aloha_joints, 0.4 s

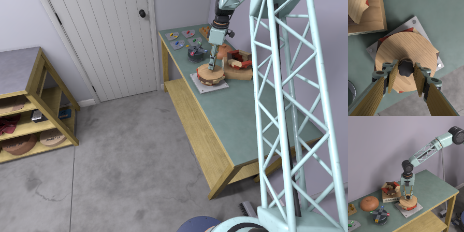R joints -3 58 65 0 57 110, 1022 49 153, 0 0 -100, -96 30 0, 39. Torso joints 222. Base. Camera 55 217 795, 62 6 -78, 9 -100 0
[-0.048, 1.009, 1.136, 0.003, 0.997, 1.918, 0.22, 0.222, 0.000, 0.000, 0.000]

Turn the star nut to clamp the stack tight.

[-0.047, 1.006, 1.137, 0.005, 0.998, 1.953, 0.32, 0.222, 0.000, 0.000, 0.000]
